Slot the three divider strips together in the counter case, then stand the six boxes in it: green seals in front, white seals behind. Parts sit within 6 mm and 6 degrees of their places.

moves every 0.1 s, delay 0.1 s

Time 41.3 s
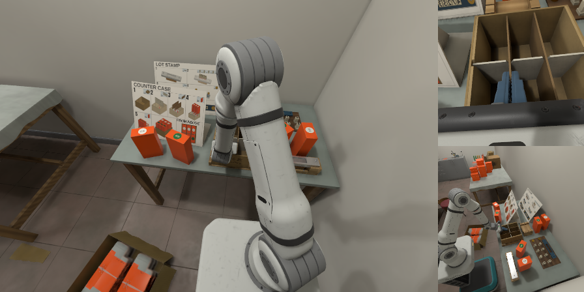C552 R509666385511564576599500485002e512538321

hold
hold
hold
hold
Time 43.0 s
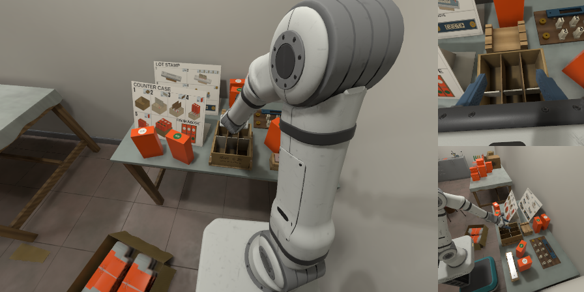C552 R517638391509572569599500486084e529521298

R500498500
R500485500500498500500
R499470500500495500500
R498459499501490500500
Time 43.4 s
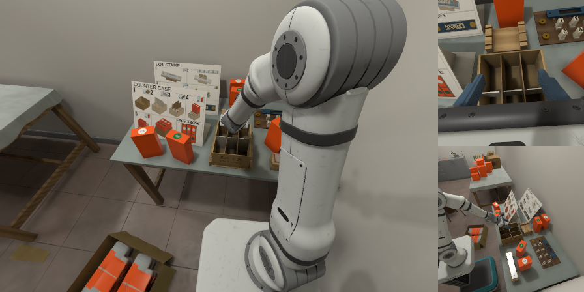C552 R517636391509572569599500487085e529520296

R493457499501484501500
R484463501501481501500
R475470501501481501500
R468481501501482501500
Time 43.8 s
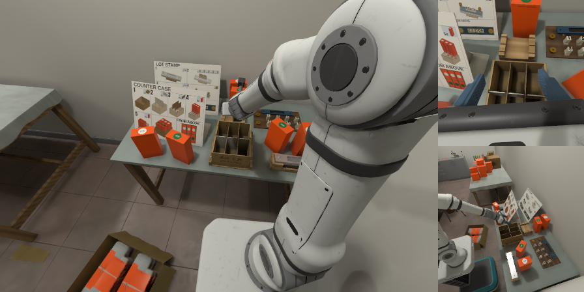C552 R514620391494571570600502506085e534516283

R465487500501482501500
R462494500501481501500
R460497500501480501500
R459500501502480502500
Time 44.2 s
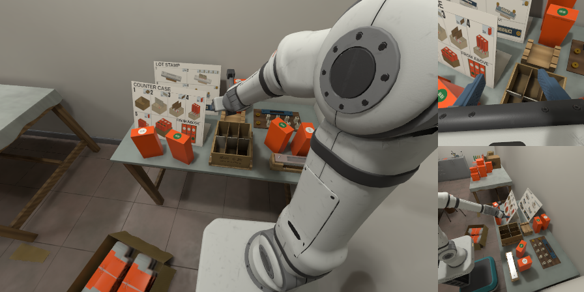C552 R500614391476570567595503532085e534516281

R459501500502481502500
R459503500502481502500
R459504499501480501500
R460505499501480501500
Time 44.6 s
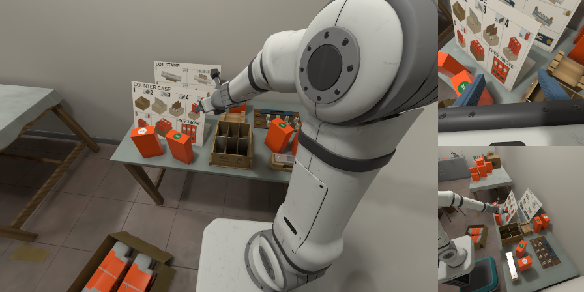C552 R483615391457568560583503556085e532517287

R461505499501480501500
R461505498501480502500
R461505498501480502500
R460505498501480502500
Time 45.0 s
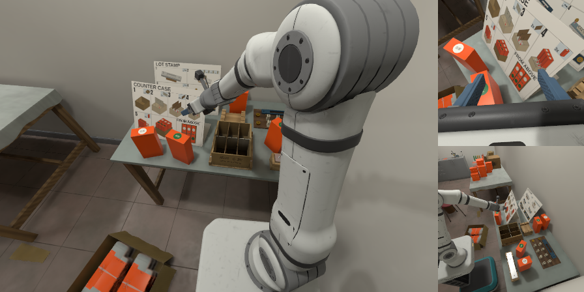C552 R467617391441566546564504577085e528520295

R460505498501481501500
R461505498501481501500
R462504498501481502500
R462505498501480502500
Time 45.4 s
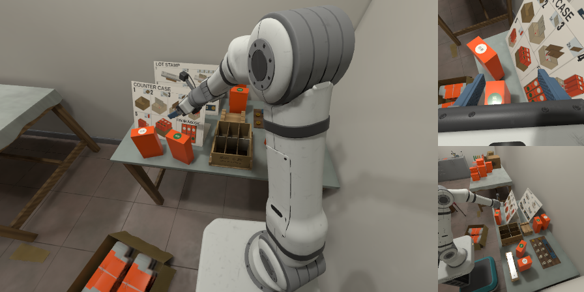C552 R451619390429565529540504591085e522525304

R462506498502480502500
R462507497502481502500
R463508497501481502500
R464510497501481501500
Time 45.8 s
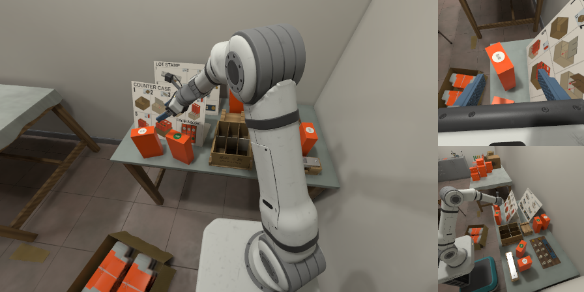C552 R435621389422562509514502599085e515532314

R465513497501481501500
R463518496501481501500
R462524496501483502500
R467528497501489501500
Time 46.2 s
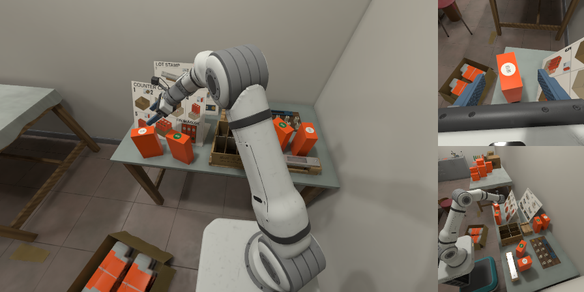C552 R420627387422561489486501599085e506543324

R477527497501495501500
R488516498
R496506499
R500500500500500500500
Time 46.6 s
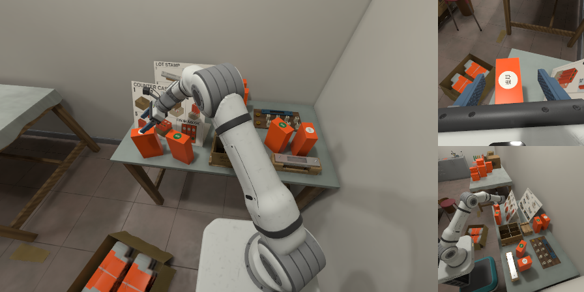C552 R410637386423560481476500597085e498553329

hold
hold
R496508497
R492515493
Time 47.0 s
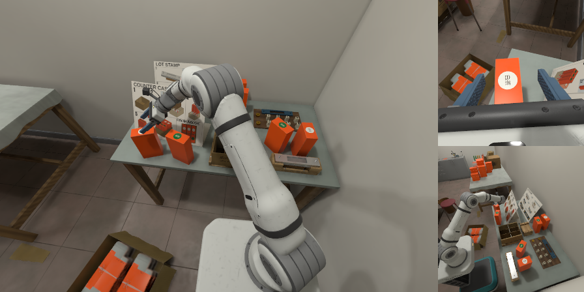C552 R410637386423560481476500597085e498553329

R491521492
R493521495500501500460
R496519497500501500460
R498516498500500500460
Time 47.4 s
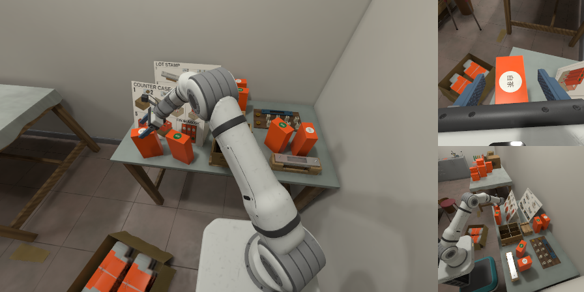C552 R407644384423560481476500597085e496556330

R499508499500500500461
hold
R500500500
hold
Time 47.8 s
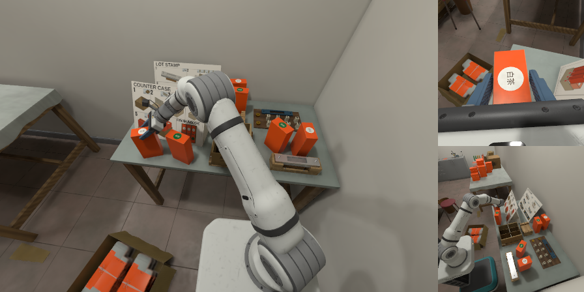C552 R407648383422560481476500597053e494558331

hold
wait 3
R500487500
R501473500
R500456500
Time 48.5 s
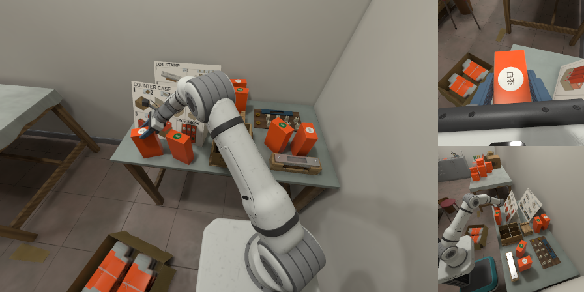C552 R407648383423560481477500597050e495558331

R501447499500501501500
R500442500500505501500
R500441501500510501500
R500443502500515500500
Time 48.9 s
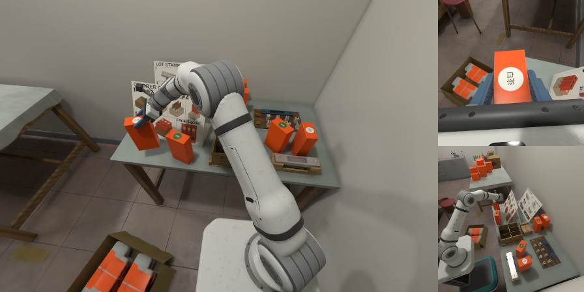C552 R407628383422560483479500598050e499548324

R501446503499518500500
R508450504499519501500
R516454505499520501500
R529464506499520500500
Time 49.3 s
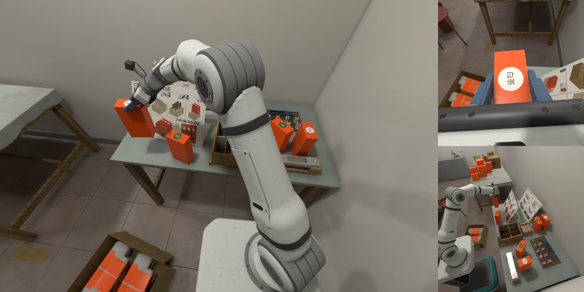C552 R408607385420560501503501600050e504536313

R539473507499520500500
R547483508499519500500
R550489509499519500500
R550494508499519500500
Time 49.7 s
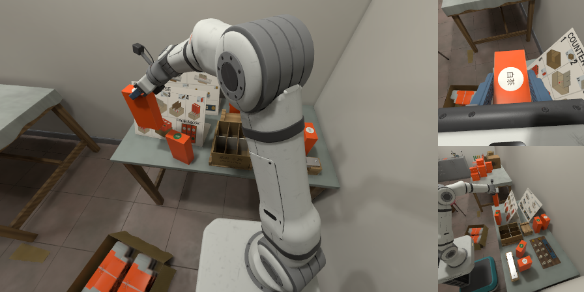C552 R422595388424561523530502595050e514526301

R551497508499520500500
R551499508499520500500
R552500508499520500500
R552501508499520500500
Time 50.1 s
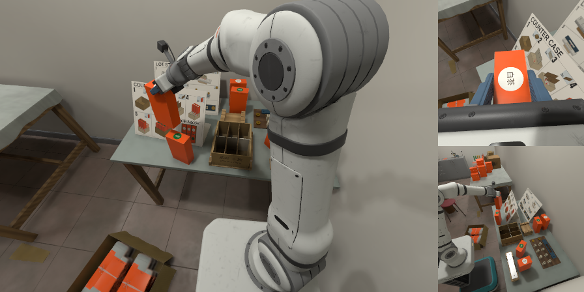C552 R443594391433561542555504583050e523520292

R552502507499520500500
R552504507499520500500
R552507507499519500500
R555511507499519500500
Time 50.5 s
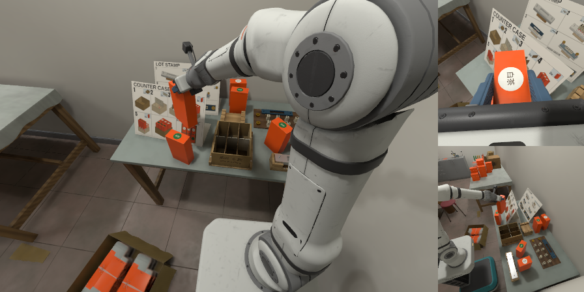C552 R466595395449562560578505562050e531516283

R557513508499520500500
R559515507499520499500
R559517507499520499500
R559518507499519500500
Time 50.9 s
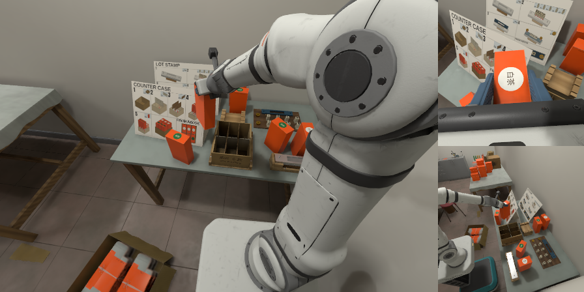C552 R486599397465563569591505541050e533516280

R559519507499519500500
R559520507499519500500
R558522506500519500500
R556524507500519500500
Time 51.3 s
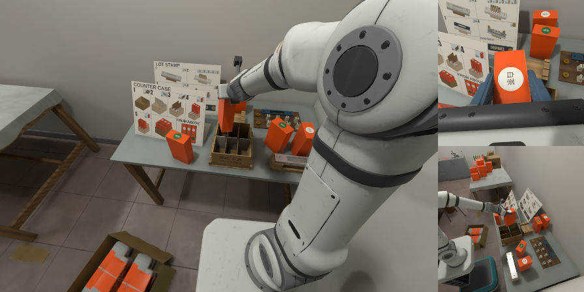C552 R510606400485564575599505516050e536516281

R553525508500518500500
R542524508499514500500
R528522507499510500500
R514514504
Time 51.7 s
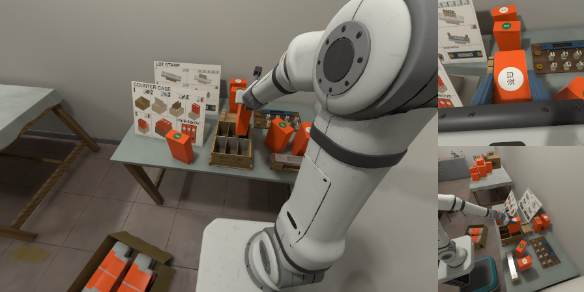C552 R531616403503564576600505491050e537517288

hold
hold
hold
R500500500
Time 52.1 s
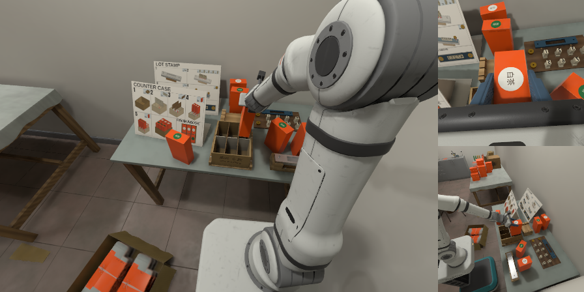C552 R534619404507565576599505487050e537518291

R501501501500500499500
R502503502
R502504502500501499500
R502504502
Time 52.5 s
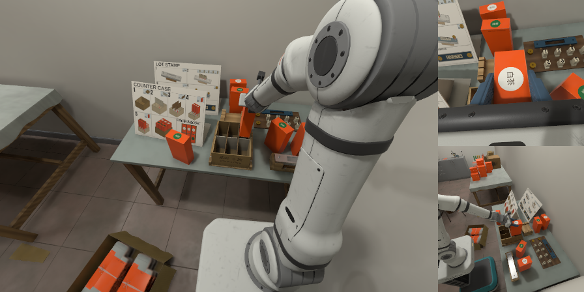C552 R534620405507565576599504487050e537519292

R501504501
R501504501
R502504501
R502504501
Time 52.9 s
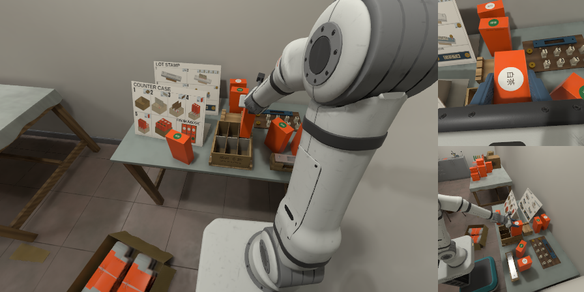C552 R535622406508565576599503486050e537519294

R502503501
hold
hold
R497511498502500497500
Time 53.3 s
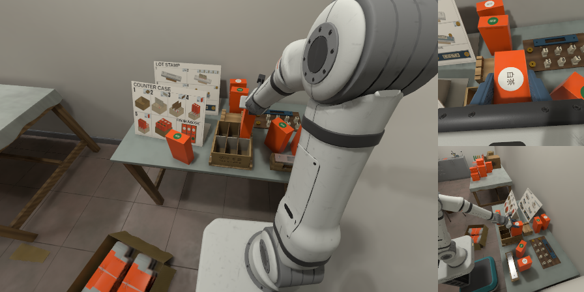C552 R536624406508565575599504487050e537520295

R494523495503500496500
R494537495503500496500
R496541496
R498538497501500499500
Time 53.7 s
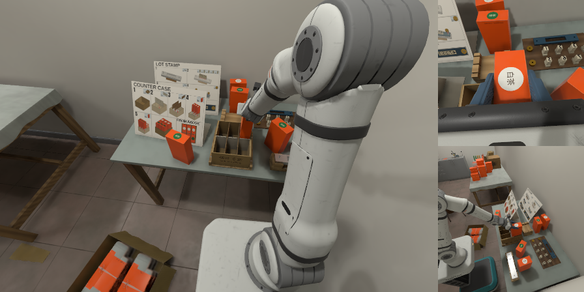C552 R534632405510563577599500487050e535522301

R498530498
R499520498500500499500
R499512498
R500505499
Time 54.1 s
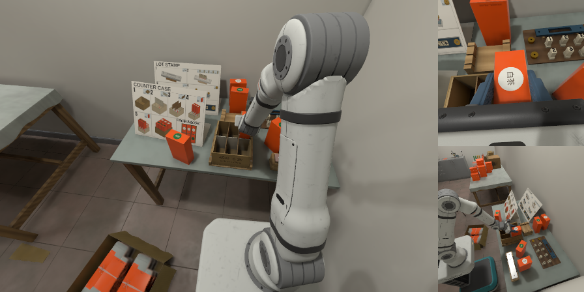C552 R533645404511562578599499486050e533528312

R500501499500500500515
hold
hold
hold
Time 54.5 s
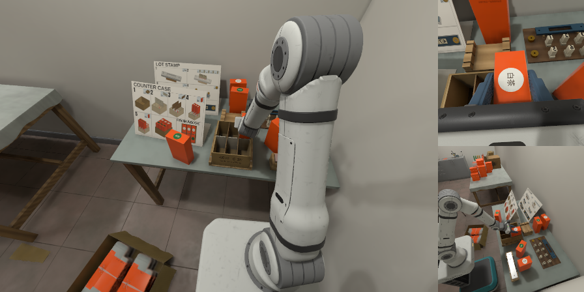C552 R533646403511562578599499487057e533528313

R500500500
hold
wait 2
R500487500
R502472499500500500520
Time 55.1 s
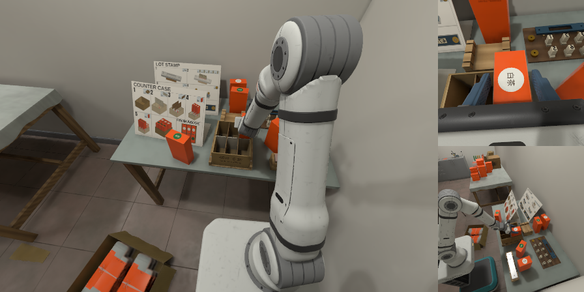C552 R533646404511562578599499486065e533528313

R510459495
R520458491500499500500
R534468488
R544481485499499500500
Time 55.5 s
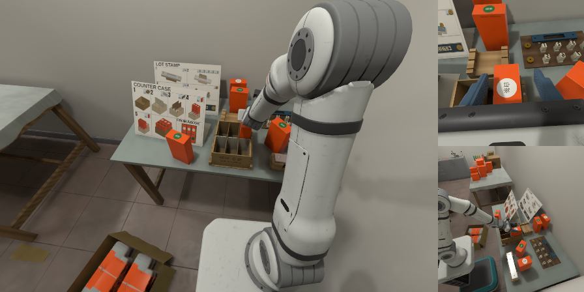C552 R537633402511562578599499487077e536522301

R547493483
R546499483499499500500
R545504483
R547506483499499500500
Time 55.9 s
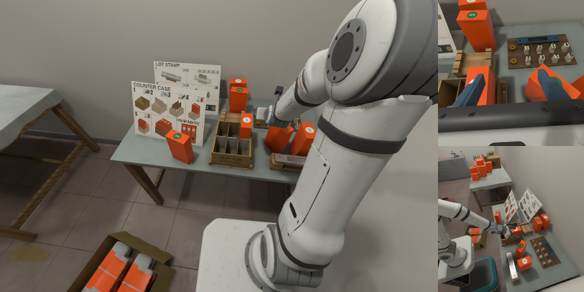C552 R555628396509563577599499489085e543518292

R548507483
R550508481499499500500
R552508481
R553509482499499500500
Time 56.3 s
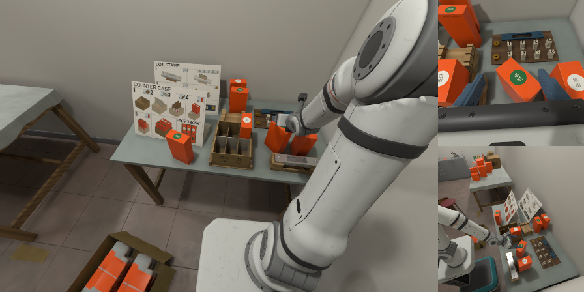C552 R574631389508563577599500490085e551519291

R553509484
R552510487499499500500
R545510494
R534510501
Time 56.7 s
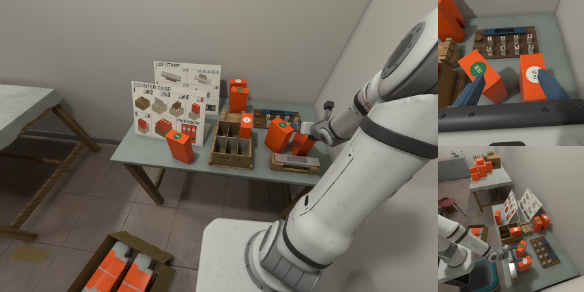C552 R596634382506564577600500491085e562521292

R518507504
hold
hold
R500499500
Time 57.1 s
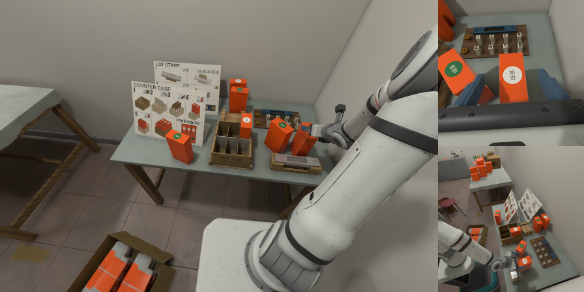C552 R605637383506564577600500492085e568524295

R501502501
R501511508
R502520515500500500460
R502524515500500500460
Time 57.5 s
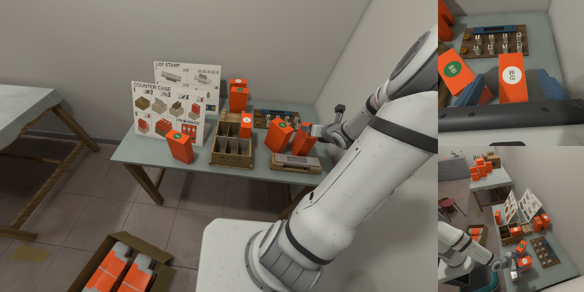C552 R605639384507564577600500491085e569525297

R501521509500499500460
R500512503500499500463
R500505500500500500500
hold
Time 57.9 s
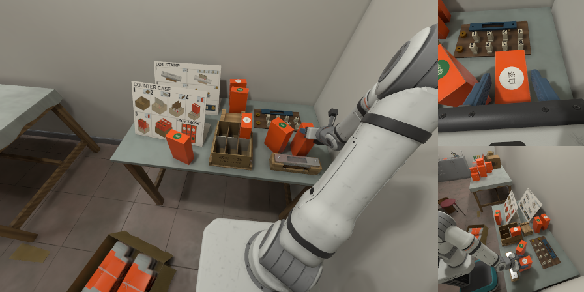C552 R605647388506564576600500492060e573530304

hold
hold
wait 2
R500487500
R500472500
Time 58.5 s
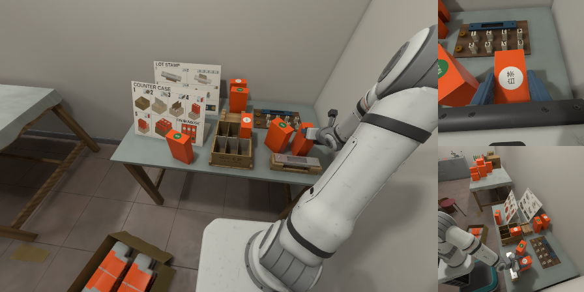C552 R606647388506564576600500492050e573530304

R500454500502500498500
R500445499504500497500
R501440500506502496500
R502439500506504495500
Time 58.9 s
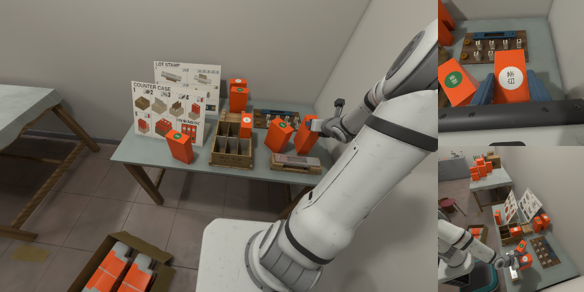C552 R605632388507563578600499492050e566523295

R501439501506505494500
R499439501506506495500
R491442502506506497500
R479447504506504498500
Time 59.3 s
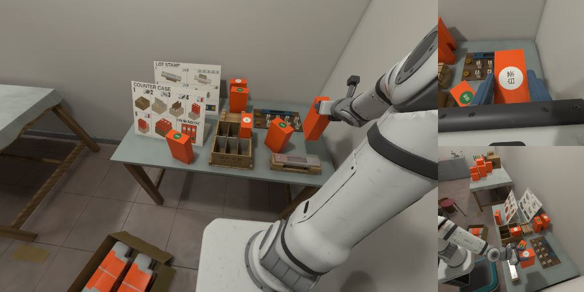C552 R606608388517556581599492485050e554517281

R465457507
R454466509503499500500
R448476510502497501500
R445482509501496501500
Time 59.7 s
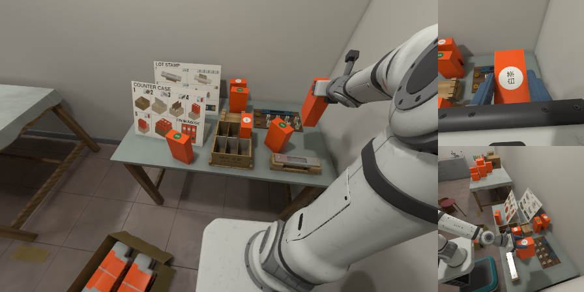C552 R593590391521551583598492481050e544514270

R443487510500496502500
R442489510500496502500
R442493511500496502500
R442496511499496502500
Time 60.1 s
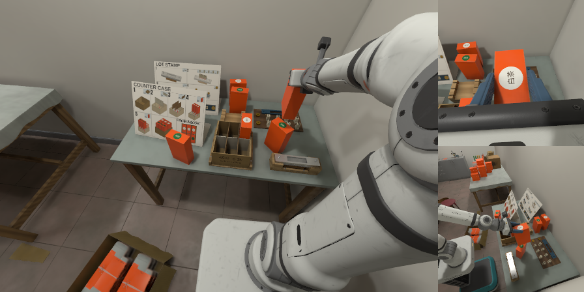C552 R570584395516551584599494485050e541514264

R442501510499496503500
R442505510498496503500
R443508510498497502500
R443511511498497501500
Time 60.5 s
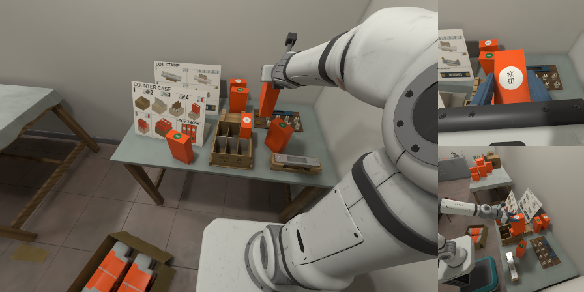C552 R547585399510554584599497490050e540514265

R444515510497498501500
R446519510497498501500
R453528509496500500500
R462538509494502499500
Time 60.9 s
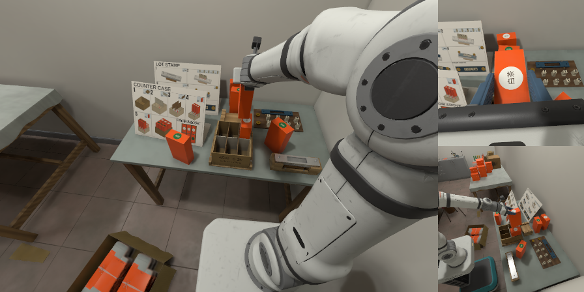C552 R524591403507557582600497493050e537514274

R479547507492503498500
R495551504491504497500
R505545501493503497500
R506533500495502498500
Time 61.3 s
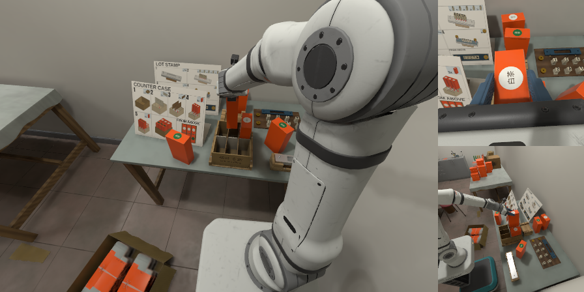C552 R514609406512565575599493489050e531518288

R504517499
R502506499499501500500
hold
hold
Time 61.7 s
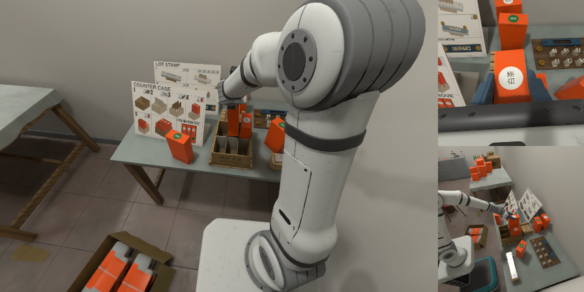C552 R516618406515568572599491488050e530520294

hold
R500500501
R499502502
R498504503500500499500
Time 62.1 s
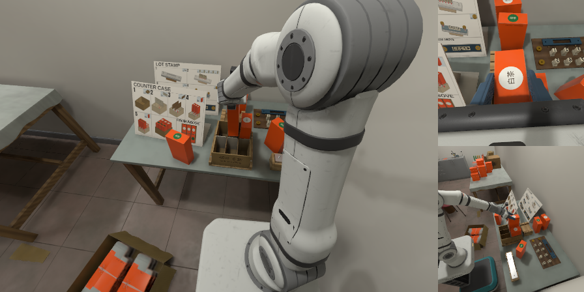C552 R516619406515568571599491487050e529520295

R498504503
R498503502
R498503502
R498503501
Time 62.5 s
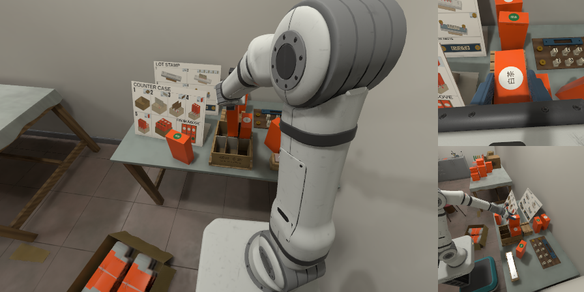C552 R515621407516568571599491487050e529521297

R498504501
R499503501
hold
hold
